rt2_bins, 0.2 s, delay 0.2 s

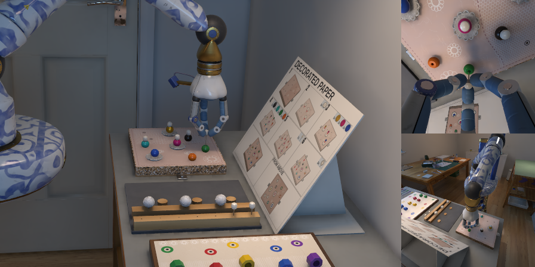R 574 150 864, 0 -3 -100, 85 52 -1, 7, tips 0 -11 146, 10 6 146, -11 6 146. Base. Camera 254 -1365 1474, 18 91 -37, 98 -18 5

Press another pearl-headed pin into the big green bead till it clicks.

0 128 128 119 128 128 128 255 128 128 128 128 128 128 128 128 128 128 128 128
